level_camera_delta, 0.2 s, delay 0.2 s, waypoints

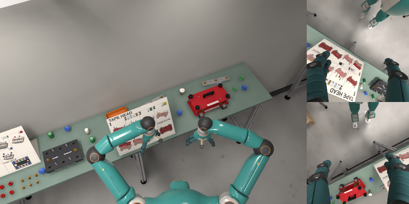R 210 1449 667, 0 100 0, -100 0 10, 126, tips 0 -75 146, 12 74 147, -12 74 147. L -73 1431 668, -1 100 1, -58 0 -82, 126, tips 0 75 145, 12 -74 147, -12 -74 147. Base. Camera 2639, -3 83 55, 100 4 0

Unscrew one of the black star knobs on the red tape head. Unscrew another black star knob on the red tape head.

R500500500500499501500t500500500i500500500m500500500 L500500500500499500500 B555429533
